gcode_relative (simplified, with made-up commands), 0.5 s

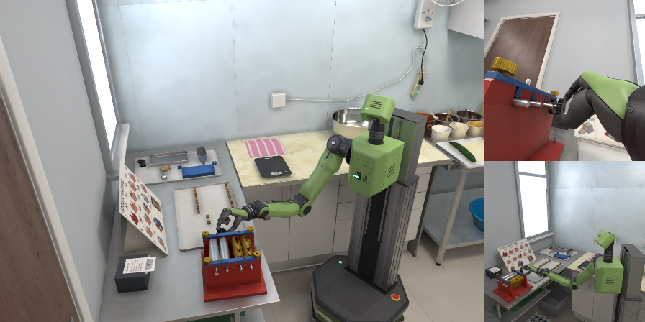R 771 -206 956, 89 16 -42, 45 -31 84, 17, tips 16 25 124, 16 69 125, 7 45 63, -10 43 56. Base. Camera 1497 810 1973, -56 -67 -49, -76 65 -3

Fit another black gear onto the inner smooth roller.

G91 G1 X1.5 Y1.6 Z-0.2 A0.0 B0.0 C0.0 S2.1
